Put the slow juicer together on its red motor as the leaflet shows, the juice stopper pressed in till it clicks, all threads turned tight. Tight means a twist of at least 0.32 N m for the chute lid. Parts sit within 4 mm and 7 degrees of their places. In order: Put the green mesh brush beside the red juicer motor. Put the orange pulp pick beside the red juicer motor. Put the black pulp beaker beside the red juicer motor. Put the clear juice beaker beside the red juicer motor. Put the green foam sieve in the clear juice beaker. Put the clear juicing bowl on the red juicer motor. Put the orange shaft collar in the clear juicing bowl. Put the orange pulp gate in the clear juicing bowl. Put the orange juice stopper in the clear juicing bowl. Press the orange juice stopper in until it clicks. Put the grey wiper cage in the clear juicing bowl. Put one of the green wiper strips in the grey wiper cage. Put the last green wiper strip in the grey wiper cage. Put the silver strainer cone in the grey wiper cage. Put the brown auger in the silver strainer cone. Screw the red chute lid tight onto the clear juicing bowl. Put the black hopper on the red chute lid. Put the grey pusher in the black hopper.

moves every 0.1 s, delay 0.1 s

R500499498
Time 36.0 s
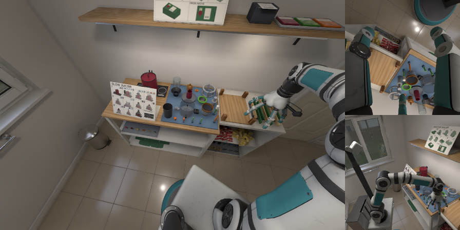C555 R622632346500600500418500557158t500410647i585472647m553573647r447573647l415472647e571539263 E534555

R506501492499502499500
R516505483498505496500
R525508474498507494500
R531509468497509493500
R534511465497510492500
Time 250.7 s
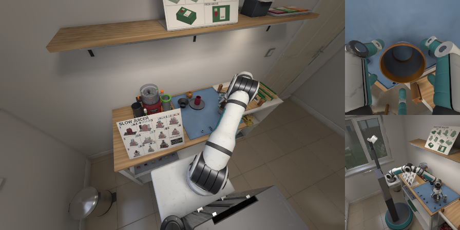C552 R614688426500600500594500534118t500433647i563479647m539554647r461554647l436479647e569581345 E480552

R499507498
hold
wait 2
Rt500504500i498501500m499498500r502497500l503501500
Rt500507500i495502500m497495500r504495500l506502500
Rt500510500i491503500m495492500r506492500l509503500
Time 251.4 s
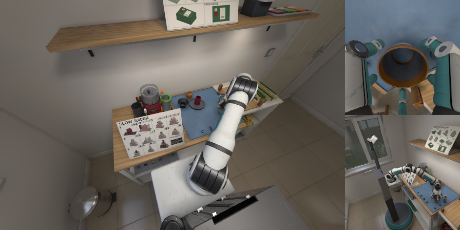C552 R614691425500600500594500534117t500434647i563479647m539554647r461554647l437479647e569583346 E480552

Rt500509500i490503500m494491500r503496500l510503500
Ri496501500m497497500r503496500l505502500
Rt500493500i500500499m500500499r500499500l500501500
Rt500503499i486505498m491488498r510487498l514505498
Rt500515497i471510494m482475494r518475494l528509494
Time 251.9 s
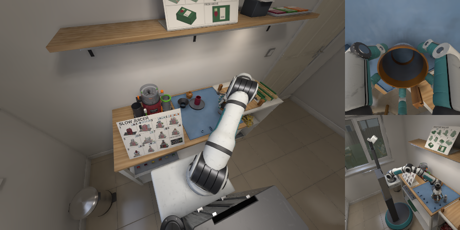C552 R614691425500600500594500534102t500442647i556482647m535548647r465548647l445482647e569583346 E480552

Rt500526495i461513488m476467489r524467488l539513488
hold
R498493499
R494483499501500500500m477470489r524470489
R484475498502500500500l537513489
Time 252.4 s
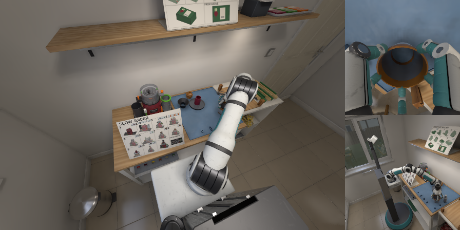C552 R614690425500600500594500534097t500443646i554481646m534545646r466545646l447482646e569582346 E480552

R469471497503501501500t500522496i463513489m477471490
R457470496503502501500
R453471495503502502500
R452472496504501502500i464513489r523471490l536513489
R452472496504502502500
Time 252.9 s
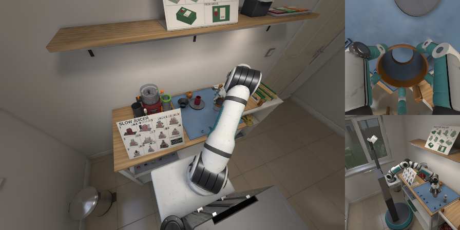C552 R597676425498600505595500532097t500443646i554481646m534545646r466545646l447482646e560566340 E480552

R452472496504502502500
R452473496504502502500
R452473495504502502500
R451473496504502502500
R451473496503501502500
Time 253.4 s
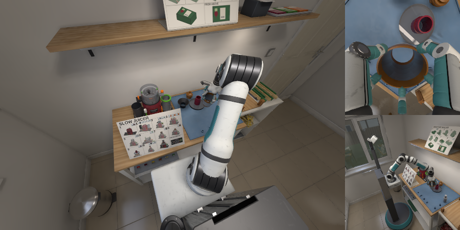C552 R571662423496599513596500528097t500443646i554481646m534545646r466545646l447482646e547551329 E480552

R452473496503501503500
R452474496504502503500
R452474496504502502500
R452473496504502502500
R452473496504501503500
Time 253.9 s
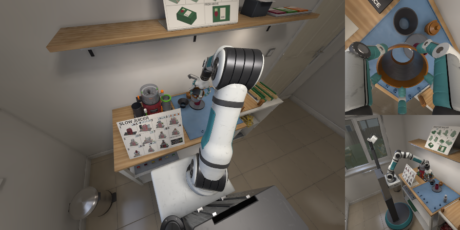C552 R544648422493598520597502525097t500443646i554481646m534545646r466545646l447482646e536542318 E480552

R452475496504501503500
R452475496504502502500
R452475496504502502500
R452475496504502503500i464514489m476472490r524472490l535514489
R452476496504502503500
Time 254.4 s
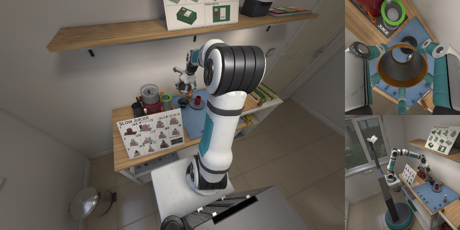C552 R517634421490596528598503522097t500443646i554481646m534545646r466545646l447482646e529538308 E480552

R452476496504501503500
R451478496504501503500
R450479496504502502500
R449482496504502502500t500521496i465513490m477472490l535514490
R449485496504501503500
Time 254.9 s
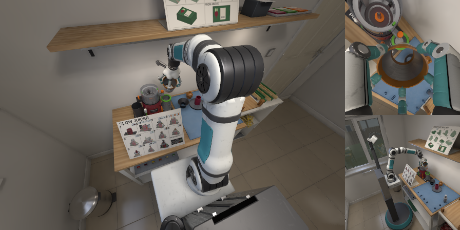C552 R490622419488593535598506519097t500443646i554482646m534545646r467545646l447482646e523536303 E480552

R449490496504501503500
R448494496504502503500
R452501496503502503500
R461507497503501502500
R475508497
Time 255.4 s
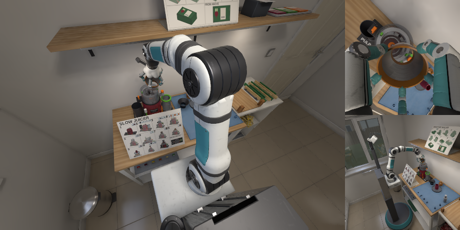C552 R462618418485590542598509516097t500443646i554482646m534545646r467545646l447482646e516537304 E480552

R491503498501500501500t500520496i466514490m477473490r523473490l534513490
R501499499
hold
hold
hold
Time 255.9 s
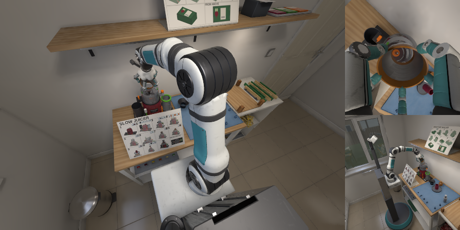C552 R455621418485589544598509515097t500443646i554482646m534545646r467545646l447482646e514538305 E480552

hold
R503499500
Rt500519497m477474491r523473491
Rl533513491
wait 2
R501506502497500499500
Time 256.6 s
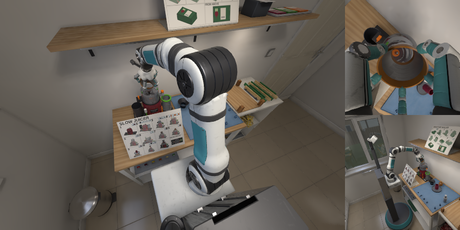C552 R455621418485589544598510515097t500443646i554482646m534545646r467545646l447482646e514538305 E480552

R501513506493500498500
R501517508492500498500
R500517508492500498500
R499516507491500497500
R498515508491500497500
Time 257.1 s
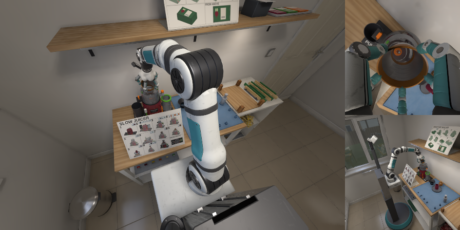C552 R455628421488593533599508514097t500443646i554482646m534545646r467545646l447482646e510542313 E480552

R498515509491500497500
R498515509491500497500
R499515509492500497500
R499514508492500497500
R499513507491500497500
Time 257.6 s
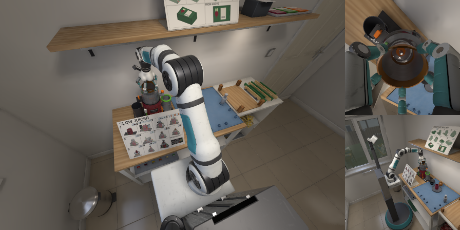C552 R453637425494598517599504513097t500443646i554482646m534545646r467545646l447482646e504552327 E480552

R499512506491500497500
R500510504492500498500
R500509503494500498500
R501508501496500499500
R501508500m476474490r524473490l533514490
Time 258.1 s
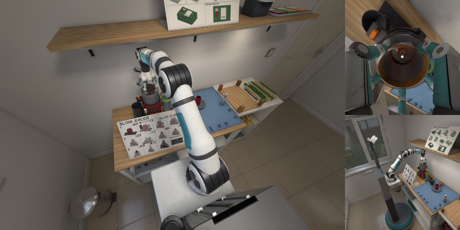C552 R452644428499600501599501513097t500443646i554482646m534545646r467545646l447482646e499564337 E480552

R502504499500500500500
R502501499
R501499499500500500500
Ri467513491m477474491r523474491
Rt500514498i474510494m482480494r518480494l525511494
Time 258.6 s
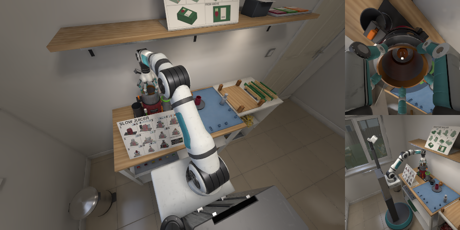C552 R452647428499600499599501513097t500443646i554482646m534546646r467545646l447482646e499566339 E480552

Rt500505499i491504499m494493499r506493499l509504499
Rt500499500i500500501m500500501r500500501l500500501
Ri501500500m500501500r499500500l499500500
Rt500499500
Ri500500499m500500499r500500499l499500500
Rt500497500i502499500m501502500r499502500l497499500
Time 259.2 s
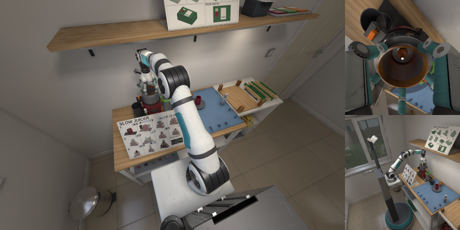C552 R452647428499600499599501513101t500441646i556481647m535547647r465547647l445482647e499566339 E480552

Rt500497500i503499500m502503500r498503500
Ri503499500l496499500
Ri503499500m502503500r498504500
R502498499i504499500l495498500
R503489500m502504500
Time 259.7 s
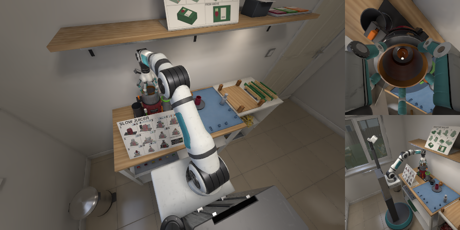C552 R452647428499600499599501513103t500439646i557481646m535548646r465547646l444482647e499566339 E480552

R507479503500500501500m502504500r497504500l494498499
R521482512499499505500i501500500m501501500r499502500l498500500
R537491521499497509500i499501500m499499500r500499500l501501500
R545496529499497511500t500501500r501499500
R545496530500497510500
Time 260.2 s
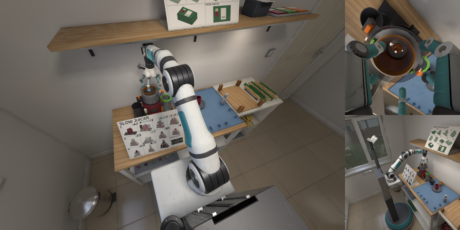C552 R461640433493600498599507515109t500438646i560480647m537551646r463551646l440480646e504565341 E480552

R538500527501496507500
R529503522502497505500
R516503513i499500500
hold
hold
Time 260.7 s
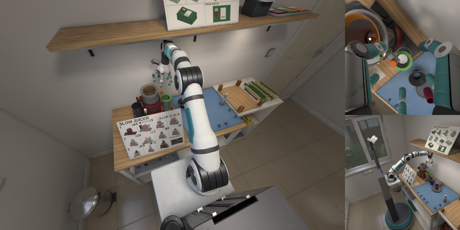C552 R477641446481598499596519520107t500439646i559481647m536550646r463550646l441481647e513572348 E480552

R501499498
R502499499500499500500
hold
R501499499 B500496500
B500487500
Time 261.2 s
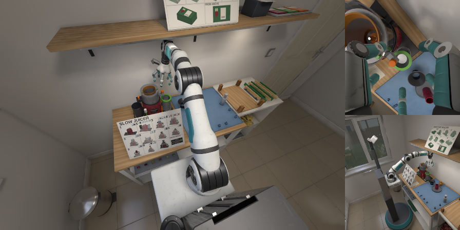C552 R477641447481598499596519521107t500439646i559481647m536550646r463550646l441481647e513572348 E480552

B499475500
B499462500
B499451499
B499443499
B499439500
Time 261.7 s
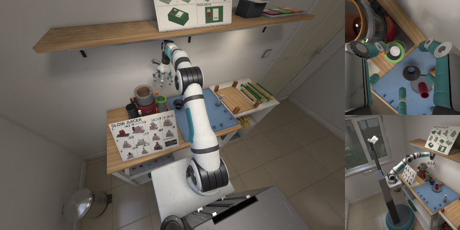C552 R478641447481598499596519521107t500439646i559481647m536550646r463550646l441481647e515572349 E480552

B499438500
B499439499
B499444499
B499451500
B499461500
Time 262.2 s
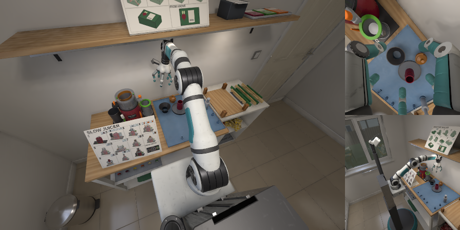C552 R477641446481598499596519521107t500439646i559481647m536550646r463550646l441481647e512572348 E480552

B499473500
B500487500
hold
hold
hold
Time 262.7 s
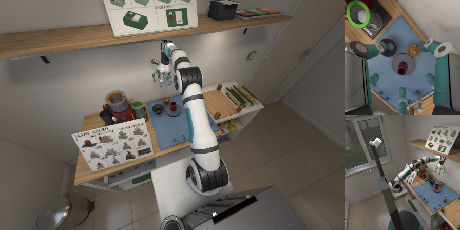C552 R476641446481598499596519521107t500439646i559481647m536550646r463550646l441481647e512572348 E480552

hold
R503499499
hold
hold
hold
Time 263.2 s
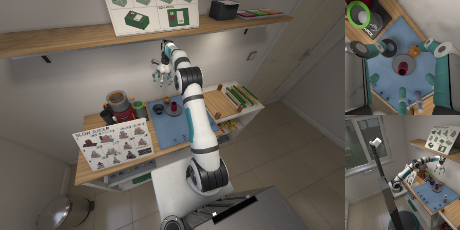C552 R477641446481598499596519521107t500439646i559481647m536550646r463550646l441481647e513572348 E480552

R503513502500499498500t500502500i498501500m499498500r501498500l502501500
R505528505501499496500t500506500i495502500m497495500r504495500l505502500
R506540507501498495500t500509500i492503500m495493500r505493500l508503500
R507544508501498495500t500511500i490503500m493491500r507491500l510503500
R508547509501498494500t500511500i489504500m493491500r507491500l511503500
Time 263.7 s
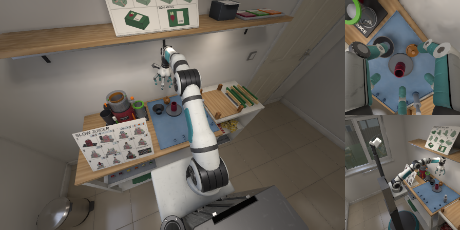C552 R479651449486599499596514523098t500444646i555482647m534546646r466546646l445482647e512576351 E480552

R508547509501498494500t500511500i489504500m493490500r507490500l512503500
R507548510501498494500t500511500i489504500m493490500r507490500l512504500
R506546510501498494500t500511500i488504500m493490500r507490500l511504500
R504540509501498495500t500511500i488503500m493491500r507491500l511504500
R503530506501499497500t500511500i488503500m493491500r507491500l511504500
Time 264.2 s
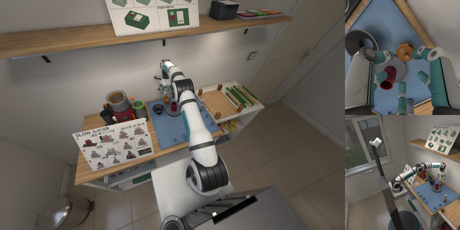C552 R483678454497600499596503526064t500461646i539488647m524532647r476532647l461487647e510594358 E480552

R502516502t500512500i489503500m493490500r507490500l512504500
Rt500503499i495502498m497496498r503496498l506502498
R501499499t500514493i479507490m487482490r513482490l521507490
Rt500501500i498501500m499499500r501499500l502500500
Rt500501502i500500502m500500502r500500502l500500502
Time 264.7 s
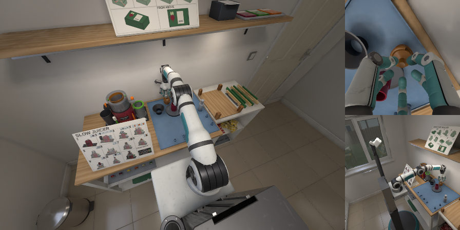C552 R483686456500600500596500527033t500475645i523492644m514520644r486520644l477493644e509601360 E480552

Rt500500501i498501500m499499500r501498500l502501500
Rt500518490i476508485m485480485r515480485l524508485
R501498498t500501500i499500500m500499500r500499500l501500500
Rt500507497i492503496m495493496r505493496l508503496
Rt500490506i514496508m508511508r492511508l486496508
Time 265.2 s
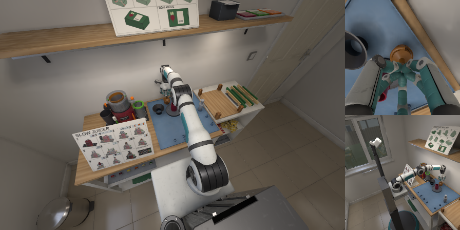C552 R483687456500600500596500527007t500486641i509496639m506509639r494509639l491496639e509601360 E480552

R500499498m506508505l490497505
Ri511497505r494509505
hold
R502503499t500499500
R502511498
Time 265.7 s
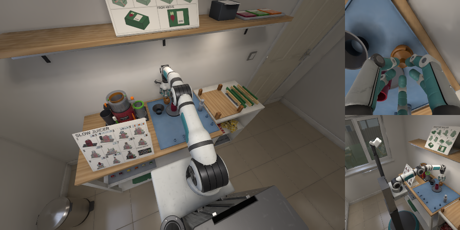C552 R483686456500600500596500527030t500477647i522493646m514519646r486519646l478493646e509601360 E480552

R502515498500500499500
R501514499
R501509499
hold
hold
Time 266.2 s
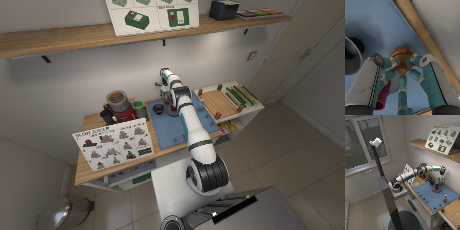C552 R483693456501600500596499527031t500476647i523493646m514519646r486519646l478493646e508605360 E480552

hold
hold
Rt500503500i497501500m498498500r502497500l503501500
Rt500505500i494502500m496495500r504494500l506502500
Rt500505500i493502500m494493500r503496500l504502500
Rt500505500m497496500r503496500l505502500
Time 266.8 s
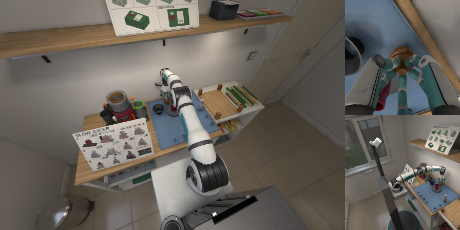C552 R483693456501600500596499527025t500480647i520494647m512516647r488516647l481494647e508604360 E480552

Rt500505500i495501500m497496500r503496500l505502500
Rt500503499i495501498m497496498r503496498l504501498
Rt500513492i481506488m488483488r511484488l518506488
Rt500516489i476508483m485479483r514480483l522507484
R501493498i478508484r513482485
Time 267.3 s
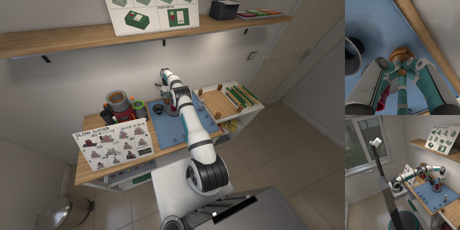C552 R483693456501600500596499527012t500485645i514495646m508511646r492511645l486496645e508604360 E480552

R501483498501499501500t500518488i474509481m484477480r515479482l525508482
R500472497503495501500t500520487i472509478m483475477r517477479l527509479
R500464495506490501500t500522484i469510474m481472473r519475475l530510475
R500461493508486501500t500525481i466511469m479470468r521472470l533511470
R501461492508485501500t500528478i463512464m478467463r523470466l536512466
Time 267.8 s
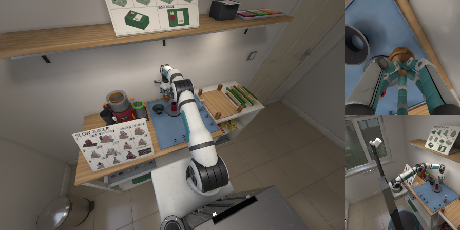C552 R483681455499600506593499537011t500486645i513495645m507511645r492511645l487496644e509592357 E480552

R500462492508485500500t500529477i462513462m477466461r523468464l537512464
R500463492509484500500m477466460r523468463
R500463492509484499500
R501463492509485499500
R500464492509485499500
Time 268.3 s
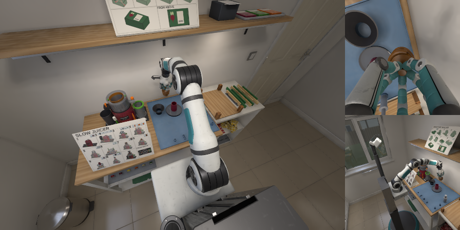C552 R483661451495597522578490562011t500486644i513496645m507511645r492510644l487496644e511569346 E480552

R501464492509485498500
R501463492509485497500
R500463492509485497500
R500466492509486497500
R501470493508488497500
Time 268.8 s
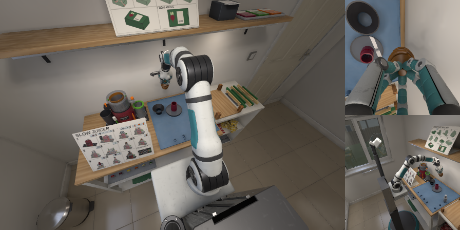C552 R482642448491593537557475578010t500486644i513496645m507511645r492510644l487496644e514554333 E480552

R501478495505492497500
R501489497
hold
R501499500501500500500
Rm478465460r524469464
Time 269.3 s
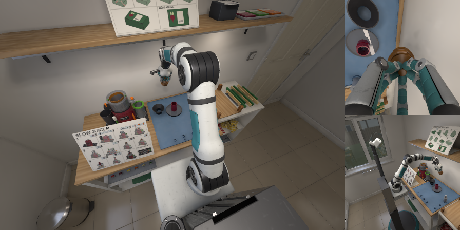C552 R482635447491591541548468581010t500486644i513496645m507511645r492510644l487496644e516549327 E480552

hold
B500503500
B500511500
B500523500
Ri461512461r523469464l537512465 B501535499
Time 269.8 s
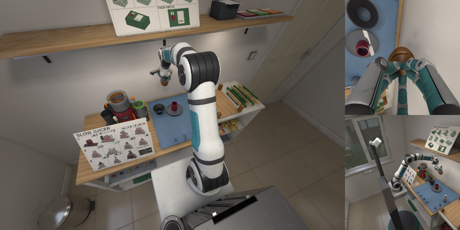C552 R482635447490590542548467581010t500486644i513496645m507511645r492511644l487496644e515549326 E480552

B501545499
B501553500
B500558500
R501498498 B500560499
B501560499
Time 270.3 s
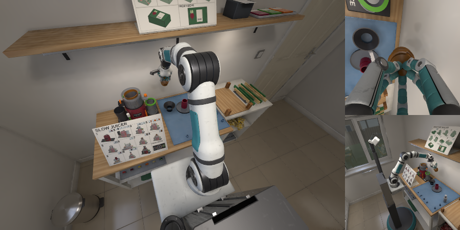C552 R482635447491590542548467581010t500486644i513495645m507511645r492510644l487496644e519549328 E480552

B501558500
B501553500
B500545500
B500536500
R504498499500500501500 B500525500
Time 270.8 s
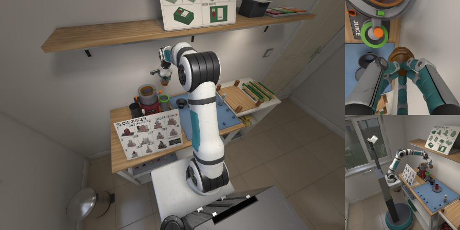C552 R483635447491590542548467581010t500486644i513495645m507511645r492510644l487496644e519549327 E480552

B500513499
hold
R503499500
Rm477465459r523469465
hold
